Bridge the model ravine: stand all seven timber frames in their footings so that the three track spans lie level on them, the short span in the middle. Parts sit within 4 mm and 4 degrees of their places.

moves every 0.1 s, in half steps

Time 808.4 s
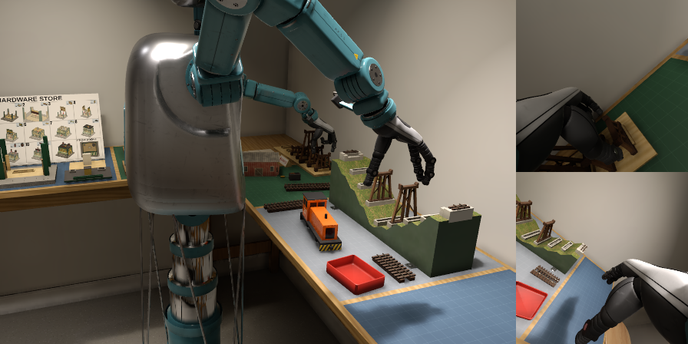C519 R568575466500600500597500523096t515488623i521606624m504606625e491484436 L566627700500600500407500463047t515496624i515412625m506457574e476559676

L500516500t500496500i500504500
L500508500t500496500i500505500
L500504500t500496500i500505500
Lt500496500i500505500
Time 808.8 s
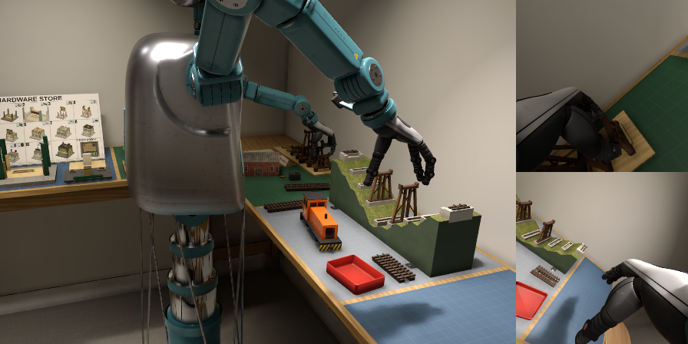C519 R568575466500600500597500523096t515488623i521606624m504606625e491484436 L566629700500600500407500463041t515492624i515416625m506457574e476561675

Lt500496500i500505500
Lt500499500i500502500
Lt501494500i501507500m500500498
L500498500t501488499i501512499m500500497
L500484500t501487499i501513498m500500497
L500466498t501485499i501514498m500500497
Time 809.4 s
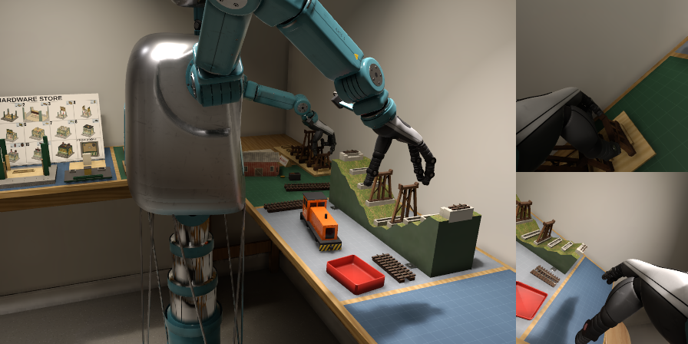C519 R568575466500600500597500523096t515488623i521606624m504606625e491484436 L566628700500600500407500463037t515490624i515420625m506457571e476560675

L495438489m500500497
L493416477m500500497
L495408459m500500497
L499412441
